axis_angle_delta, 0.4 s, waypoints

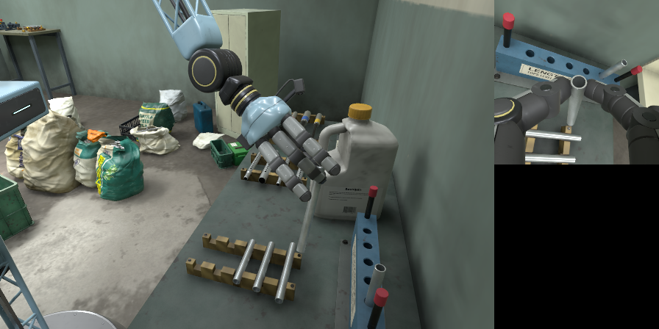R 790 22 1070, 69 -43 -58, -20 -89 42, 9, tips 0 -16 175, 30 94 176, 0 16 177, -30 94 176. Camera 677 -473 1364, -3 87 -49, 100 3 0

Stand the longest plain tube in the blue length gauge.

position: 10.5 -3.2 1.6; rotation: 0.76 -0.47 -0.46 26.4; gripper: 0.0; thumb: 0.0 2.7 -1.3; index: 0.0 0.0 0.0; middle: 0.0 -3.8 -2.3; ring: 0.0 0.0 0.0
